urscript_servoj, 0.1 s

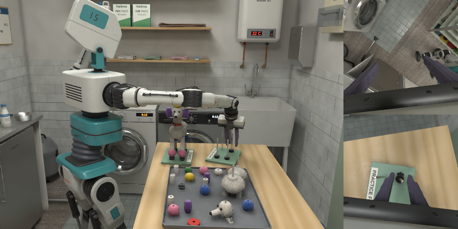R joints 96 63 -108 71 -77 59 -20, 586 -456 64, 32 14 -94, 42 -91 1, 37. L joints 154 -6 113 74 27 99 120, 350 476 437, 0 0 -100, 0 -100 0, 128. Torso joints 391. Base. Camera -689 -1346 621, 66 71 -25, 73 -68 1
servoj([1.6678, 1.0958, -1.8866, 1.2369, -1.3357, 1.0288, -0.3537]) # right
rq_move(181) # right
servoj([2.6803, -0.1045, 1.9669, 1.2927, 0.4697, 1.7328, 2.0959]) # left
rq_move(0) # left
set_torso([0.391])
set_base([0.000, 0.000, 0.0000])

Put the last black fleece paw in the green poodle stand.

servoj([1.7743, 1.1011, -1.8691, 1.2432, -1.3393, 1.1549, -0.3174]) # right
servoj([2.6799, -0.1050, 1.9672, 1.2936, 0.4700, 1.7320, 2.0960]) # left
set_base([0.000, 0.000, 0.0001])
